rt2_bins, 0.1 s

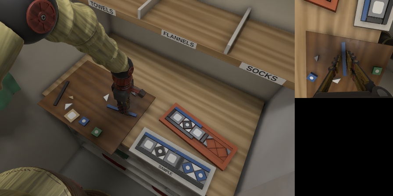R 564 18 49, 0 0 -100, -98 -18 0, 24. Base. Camera 193 -290 845, 49 27 -83, 52 -85 3

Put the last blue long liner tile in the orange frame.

0 128 128 128 128 128 128 210 128 128 128
